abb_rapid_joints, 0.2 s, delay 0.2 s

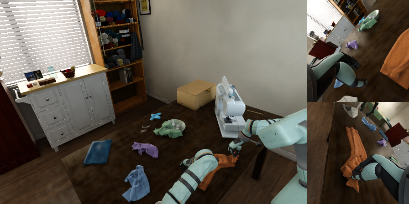R joints 74 72 -41 130 106 -85 43, 478 -145 65, -8 -11 -99, 57 81 -13, 0, tips 13 34 106, 18 44 106, 2 40 106. L joints 76 68 -33 136 107 -132 125, 509 189 119, 0 1 -100, -100 -9 0, 35, tips 13 -16 104, 18 -63 106, 3 -63 105. Torso joints 77. Base. Camera 84 600 845, 77 -44 -47, -54 -84 -8
T_ROB_R: MoveAbsJ [73.9,72.5,-41.3,129.8,105.6,-85.5,42.8], vmax, fine, tool0;
T_ROB_R: g_MoveTo 0.0;
T_ROB_R: Set_thumb [12.5,34.0,105.7];
T_ROB_R: Set_index [18.0,43.6,105.7];
T_ROB_R: Set_middle [2.1,40.5,105.6];
T_ROB_L: MoveAbsJ [76.4,67.9,-33.2,136.2,106.6,-131.9,125.3], vmax, fine, tool0;
T_ROB_L: g_MoveTo 35.1;
T_ROB_L: Set_thumb [12.7,-15.6,104.3];
T_ROB_L: Set_index [17.8,-63.2,105.7];
T_ROB_L: Set_middle [3.3,-63.3,105.2];
Set_torso [77.0];
Set_base [0.0,0.0,0.0];

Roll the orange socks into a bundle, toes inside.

T_ROB_R: MoveAbsJ [81.6,68.3,-45.8,125.3,110.0,-92.0,46.2], vmax, fine, tool0;
T_ROB_R: Set_thumb [14.5,52.5,98.9];
T_ROB_R: Set_index [17.0,33.7,101.9];
T_ROB_R: Set_middle [3.8,34.8,103.1];
T_ROB_L: Set_thumb [12.6,-15.7,104.3];
T_ROB_L: Set_index [17.9,-63.8,105.1];
T_ROB_L: Set_middle [3.3,-63.8,105.1];
Set_base [0.2,0.0,0.0];
